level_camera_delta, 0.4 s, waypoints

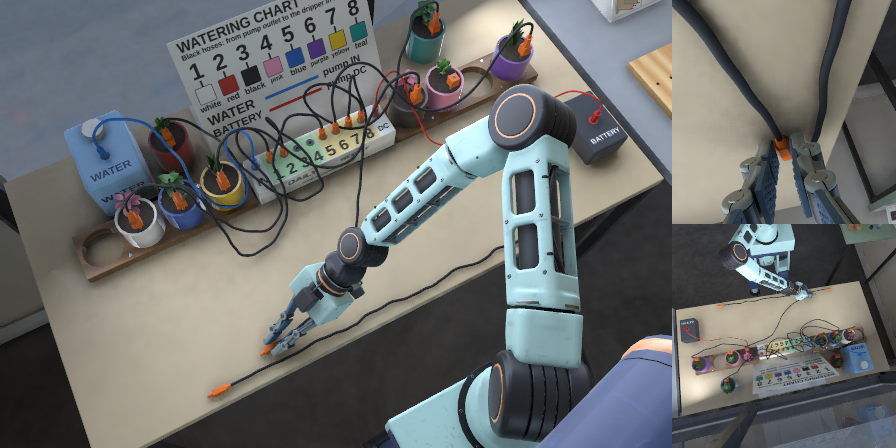R -121 1177 266, -57 71 -42, 59 0 -81, 14. Base. Camera 1200, -1 92 40, 100 1 0

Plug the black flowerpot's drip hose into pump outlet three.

R502383543529468470494 B500500500
